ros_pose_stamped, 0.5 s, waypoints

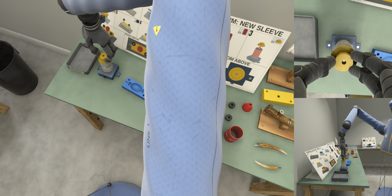R 765 151 145, -1 0 -100, -16 -99 0, 25, tips 0 -25 177, 15 23 178, -15 22 178. Base. Camera 285 -169 901, 38 10 -92, 21 -98 -2
pose: {position: {x: 0.7647, y: 0.1509, z: 0.1451}, orientation: {x: 0.997, y: -0.082, z: -0.004, w: 0.001}}
gripper: {position: 0.0250}
thumb: {thumb_x: 0.0000, thumb_y: -0.0250, thumb_z: 0.1766}
index: {index_x: 0.0152, index_y: 0.0230, index_z: 0.1778}
middle: {middle_x: -0.0152, middle_y: 0.0219, middle_z: 0.1776}
base: {forward: 0.0000, left: 0.0000, turn_left: 0.000}

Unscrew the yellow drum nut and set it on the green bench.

pose: {position: {x: 0.7628, y: 0.1505, z: 0.1471}, orientation: {x: 0.889, y: 0.458, z: -0.003, w: 0.001}}
gripper: {position: 0.0101}
thumb: {thumb_x: 0.0000, thumb_y: -0.0159, thumb_z: 0.1736}
index: {index_x: 0.0152, index_y: 0.0161, index_z: 0.1757}
middle: {middle_x: -0.0152, middle_y: 0.0170, middle_z: 0.1757}
base: {forward: -0.0005, left: 0.0003, turn_left: 0.000}
